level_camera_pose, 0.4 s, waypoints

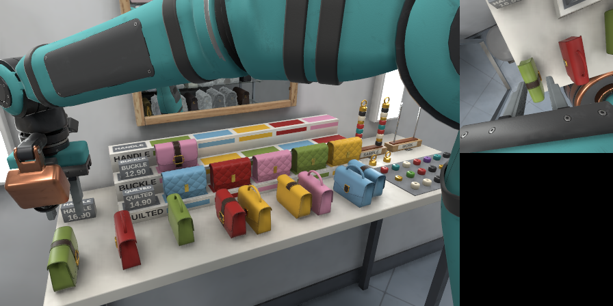R -300 314 475, 0 100 0, 97 0 26, 35. Base. Camera 436, -1 40 92, 100 1 0
R425578369500600500597500526035 B500500500

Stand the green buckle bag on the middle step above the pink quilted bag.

R423580362500600500594500535035
